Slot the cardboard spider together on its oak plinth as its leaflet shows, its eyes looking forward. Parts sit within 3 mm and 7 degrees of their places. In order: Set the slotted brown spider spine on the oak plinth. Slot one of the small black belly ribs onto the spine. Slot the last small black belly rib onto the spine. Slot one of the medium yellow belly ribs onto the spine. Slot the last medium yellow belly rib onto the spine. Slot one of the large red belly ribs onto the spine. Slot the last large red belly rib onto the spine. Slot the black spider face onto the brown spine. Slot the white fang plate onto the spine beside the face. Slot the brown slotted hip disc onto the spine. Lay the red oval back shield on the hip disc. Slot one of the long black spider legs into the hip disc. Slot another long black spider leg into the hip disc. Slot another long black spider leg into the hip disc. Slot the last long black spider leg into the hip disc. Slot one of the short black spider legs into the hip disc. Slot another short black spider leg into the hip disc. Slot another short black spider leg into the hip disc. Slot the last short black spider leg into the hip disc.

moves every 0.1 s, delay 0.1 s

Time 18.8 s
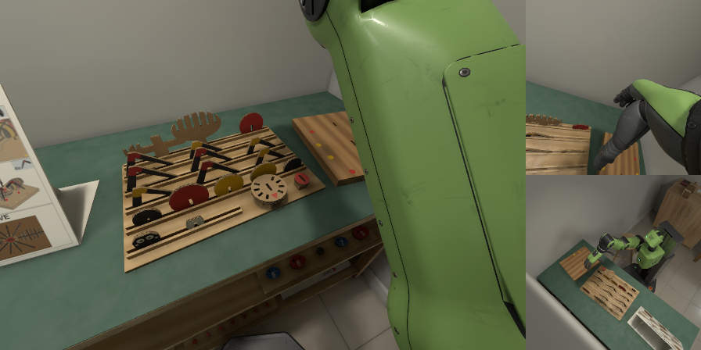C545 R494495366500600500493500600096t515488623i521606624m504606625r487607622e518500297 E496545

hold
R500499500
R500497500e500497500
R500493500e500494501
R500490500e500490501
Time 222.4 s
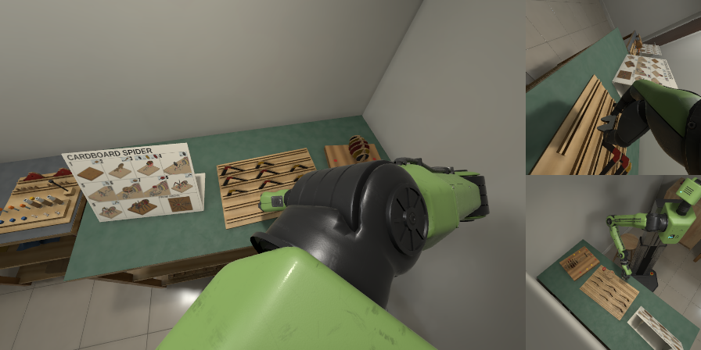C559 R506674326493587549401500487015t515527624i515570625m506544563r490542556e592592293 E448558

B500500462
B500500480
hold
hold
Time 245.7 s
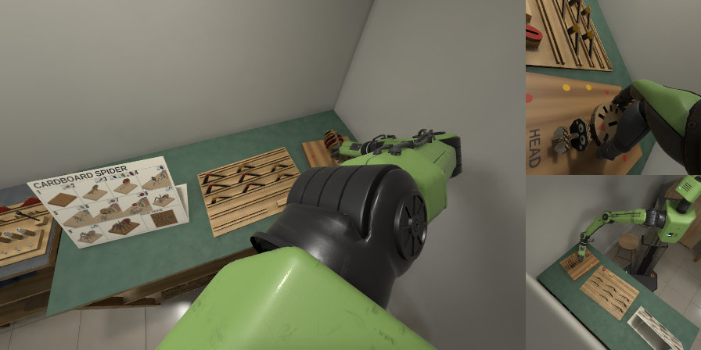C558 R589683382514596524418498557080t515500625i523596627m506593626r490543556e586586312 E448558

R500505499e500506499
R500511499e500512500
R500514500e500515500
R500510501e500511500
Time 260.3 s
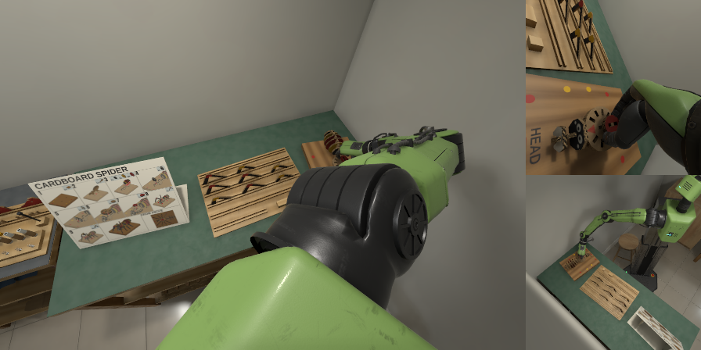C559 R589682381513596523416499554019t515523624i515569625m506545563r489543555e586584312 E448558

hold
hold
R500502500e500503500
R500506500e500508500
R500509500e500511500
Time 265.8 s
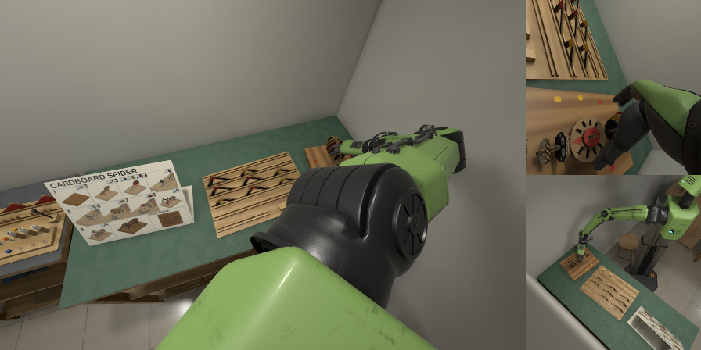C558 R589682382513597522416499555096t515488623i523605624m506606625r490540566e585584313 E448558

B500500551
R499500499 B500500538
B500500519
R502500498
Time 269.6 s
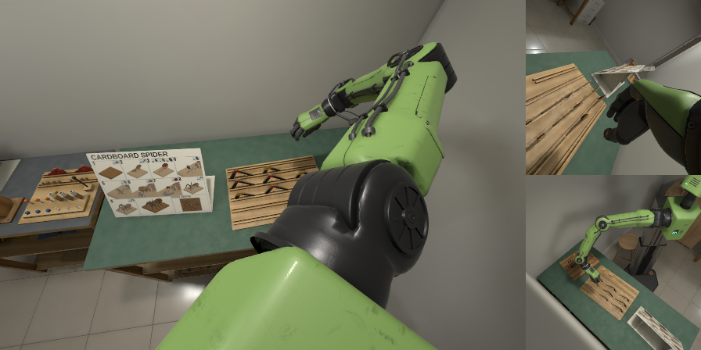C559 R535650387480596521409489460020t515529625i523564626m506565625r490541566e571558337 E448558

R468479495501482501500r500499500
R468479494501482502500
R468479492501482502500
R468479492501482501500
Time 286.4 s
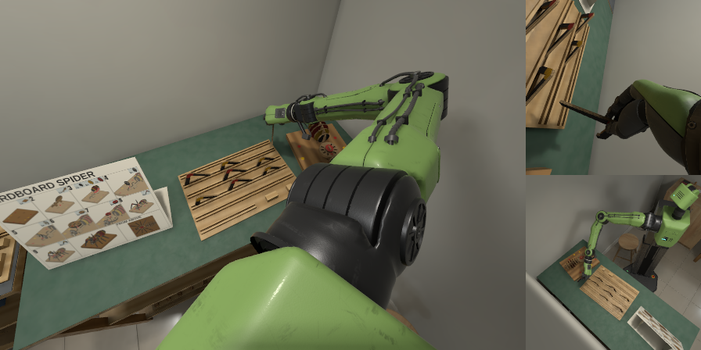C559 R511649406500576565400495506001t516539625i525555626m506555625r490543556e575568332 E448558

R510507508502519501500
R510506507502519501500
R511507506501518501500
R511506505501518501500
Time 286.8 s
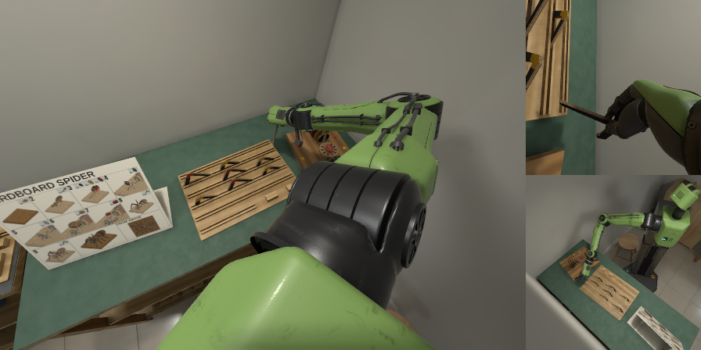C559 R517652409517575564406492534001t516539625i525555626m506555625r490543556e576576328 E448558

R510504505501518500500
R510503504501518500500
R511503503500519500500
R511503502500519500500
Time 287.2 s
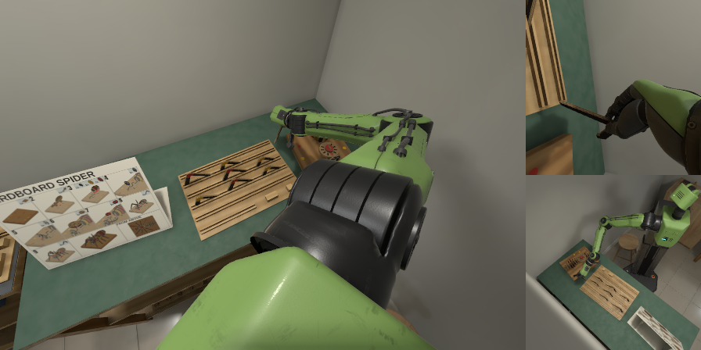C559 R523654410533575558419491558001t516539625i525555626m506555625r490543556e575585325 E448558

R510502502500518500500
R510500501500518500500
R511499501499518500500
R511498500499518500500
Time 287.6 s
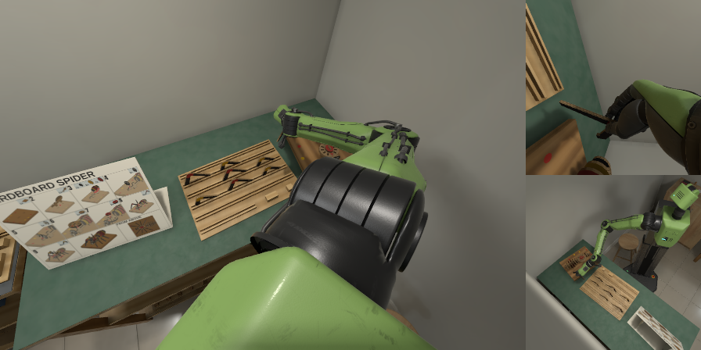C559 R528655410547575546438491578001t516539625i525555626m506555625r490543556e572592323 E448558

R512498499499519500500
R512497498499519499500
R512497497498518499500
R512497496498518500500
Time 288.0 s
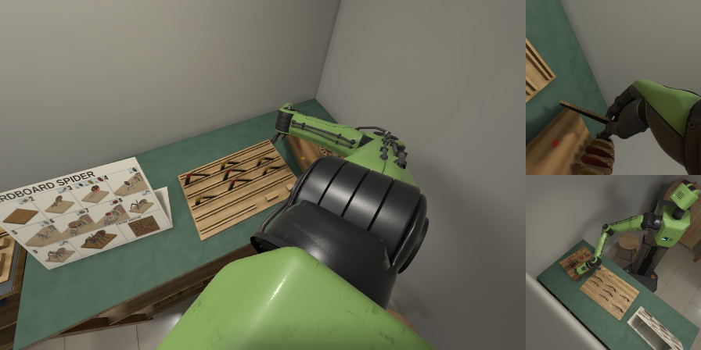C559 R533654409558576530462493592001t516539625i525555626m506555625r490543556e567598323 E448558

R513496496498519500500
R514496495498519499500
R514497494498518499500
R515497494498518499500
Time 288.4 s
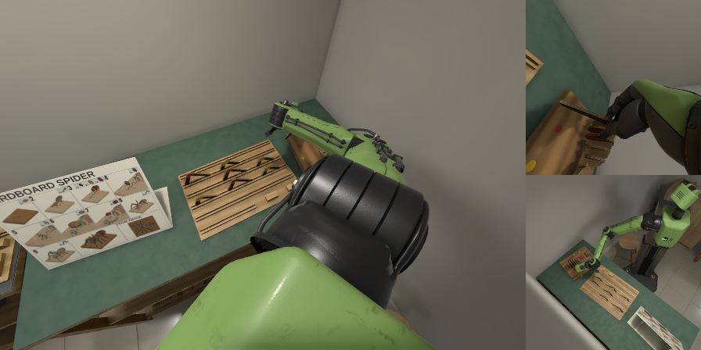C559 R539653406564576510489496599001t516539625i525555626m506555625r490543556e562601324 E448558

R516498494498518499500
R518500494499518499500
R520501494499518499500
R519501494499517499500
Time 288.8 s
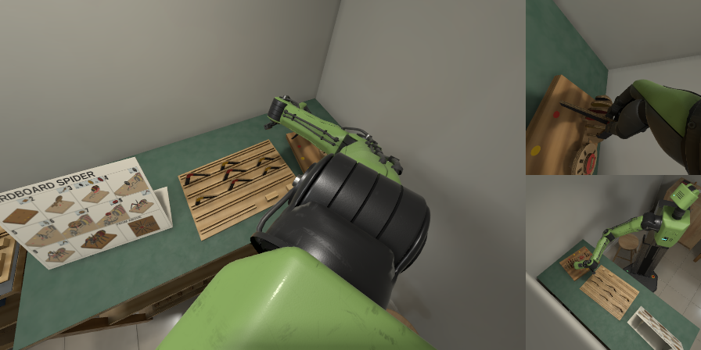C559 R547653403565576491516498599001t516539625i525555626m506555625r490543556e557602326 E448558

R517502493499515499500
R514502494499513499500
R511501495499510499500
R506500497499505499500
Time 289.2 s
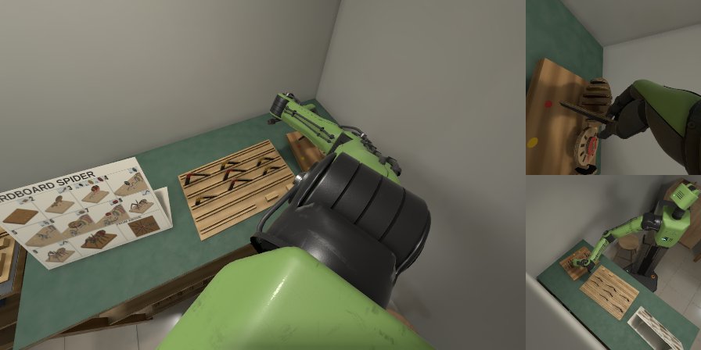C559 R553654400562575476537500593001t516539625i525555626m506555625r490543556e554603327 E448558

hold
hold
hold
R500504500e500505500
R500510500e500511500
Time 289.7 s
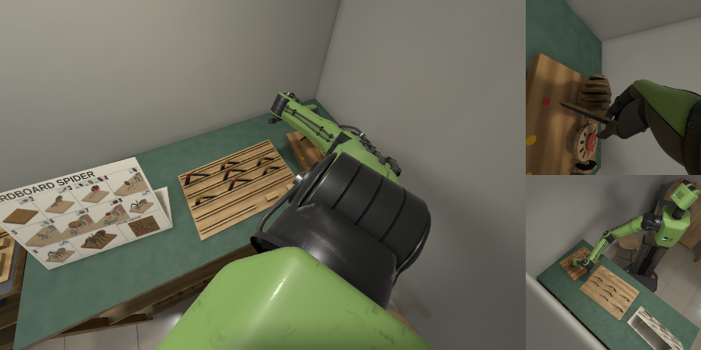C559 R554654400562574473540500592001t516539625i525555626m506555625r490543556e553603328 E448558

R500513500e500513500
R500509500e500509500
hold
hold
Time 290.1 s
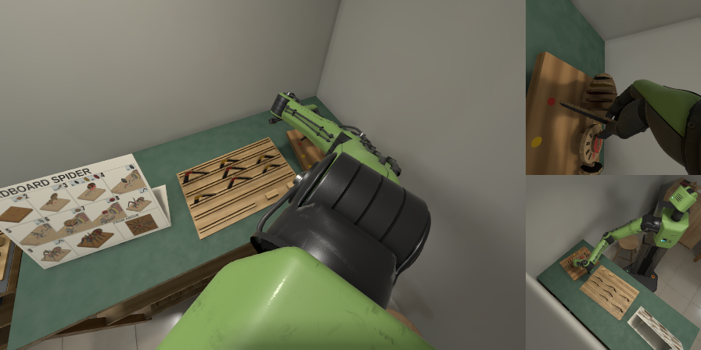C559 R554654399562574473540500592001t516539625i525555626m506555625r490543556e553603328 E448558

hold
hold
hold
R499499501498502500500
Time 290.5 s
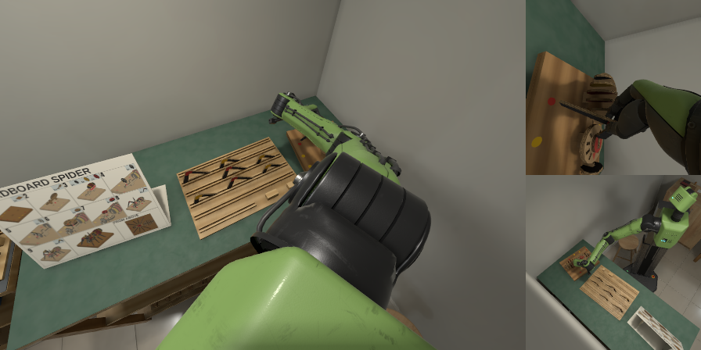C559 R554654400562574474539500592001t516539625i525555626m506555625r490543556e554603328 E448558

R498497502496503501500
R497497503496503501500
R498498502497502500500
R500499500498501500500
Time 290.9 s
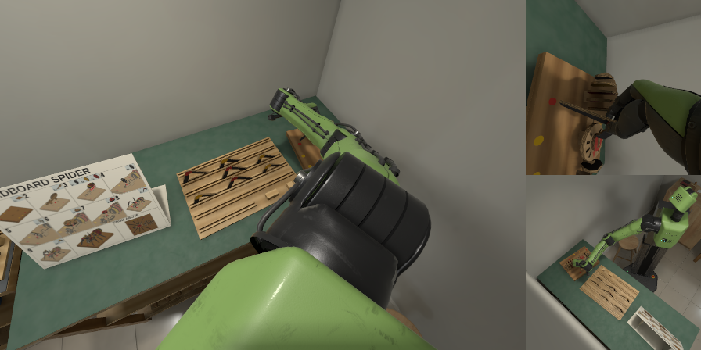C559 R553653400560573468543505590001t516539625i525555626m506555625r490543556e550602330 E448558

hold
hold
hold
R499500500
R499504500e500505500
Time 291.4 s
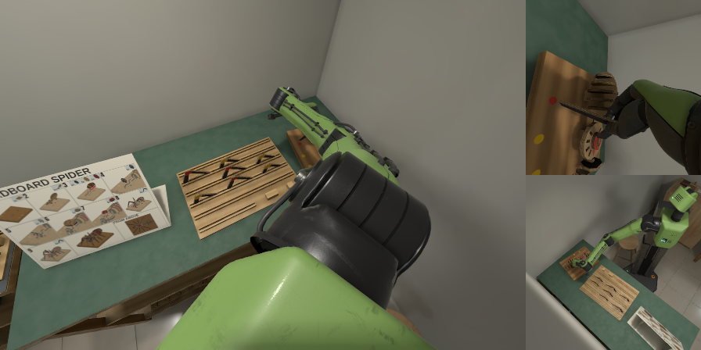C559 R553653400560573466543506590001t516539625i525555626m506555625r490543556e549602330 E448558

R500511500e500512500
R500516500e500516500
R500513501e500513500
hold
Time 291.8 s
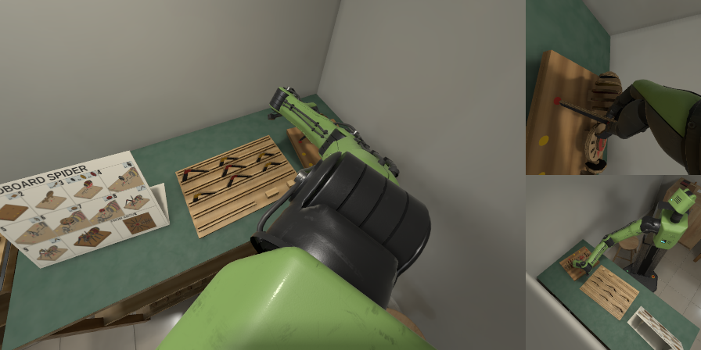C558 R553653400560573466543506590001t516539625i525555626m506555625r490543556e549602330 E448558

hold
hold
hold
hold
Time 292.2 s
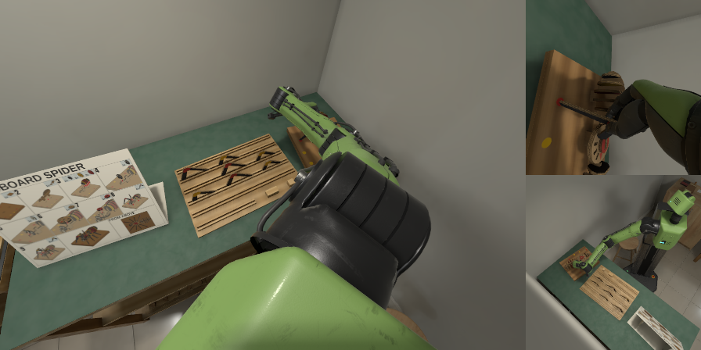C558 R553653400560573467543506590001t516539625i525555626m506555625r490543556e549602330 E448558

hold
R500501499
R500504499e500504500
R500506500e500507500
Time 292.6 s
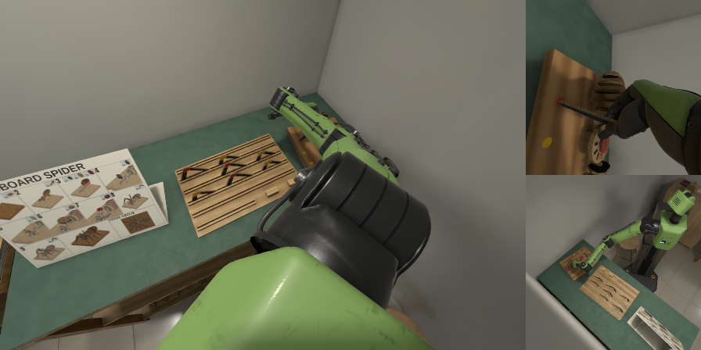C559 R553653400560573466543506590001t516539625i525555626m506555625r490543556e549602330 E448558

R499505500e500506500
hold
R500502500
hold
hold
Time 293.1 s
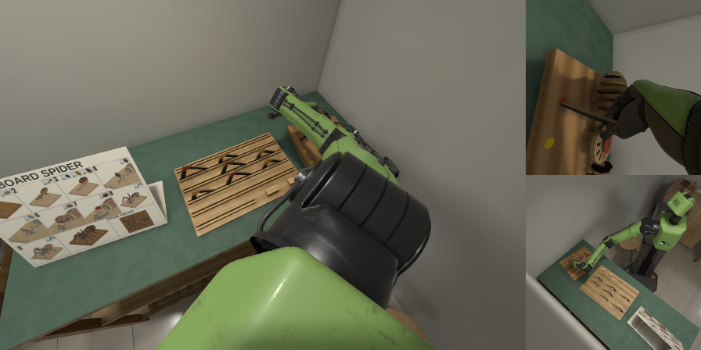C558 R553652400560573467543506590001t515539625i524555626m506555625r490543556e549602330 E448558

Rt502513496
Rt501506499i499496499m500497499
Rt500499500i500501500m500501500
Rt500499500i500502500m500502500
Rt500498500i500503500m500503500
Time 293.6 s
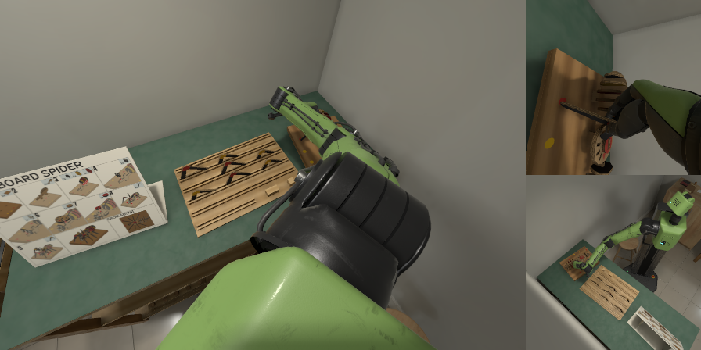C558 R553653400560573467543506590004t515537625i524556626m506556625r490543556e549602330 E448558

Rt500497500i500504500m500504500
Rt500492499i500508500m500508500r500499503
Rm500506500r500498506
Rr500497507
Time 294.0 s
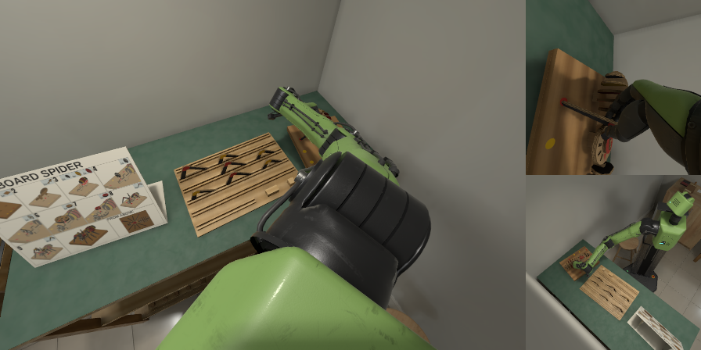C559 R553653400560573466543506590015t515532625i524562626m506562625r490542557e549602330 E448558

Rt500499500i499501500r500499506
Rr500500504
hold
Rr500500502
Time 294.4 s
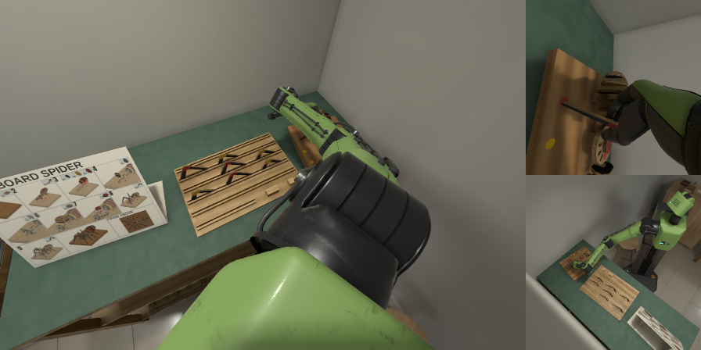C559 R553653400560573466543506590020t515529624i524564626m506564625r490541565e549602330 E448558

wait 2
R500499500
R500494500e500494500
R500486500e500486500
R500481500e500481500
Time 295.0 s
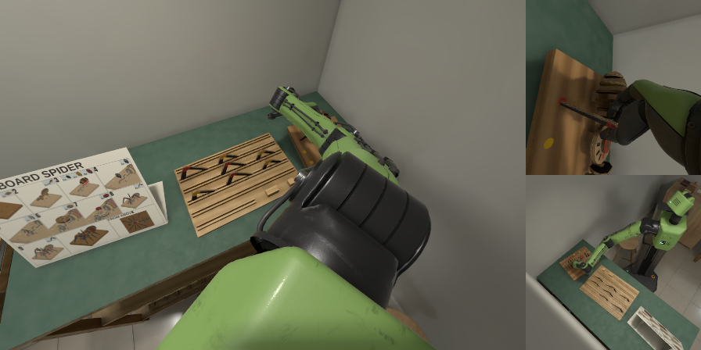C559 R553653400560573466543506590020t515530624i523564626m506564625r490540566e549603330 E448558

R500482499e500482500
R500489499e500489500
hold
hold
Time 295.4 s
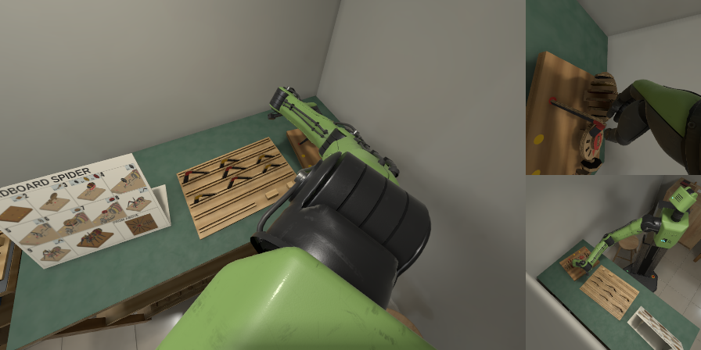C558 R553653400560573467543506590020t515530624i523564626m506564625r490540566e549602330 E448558

hold
hold
hold
B500500504
B500500517
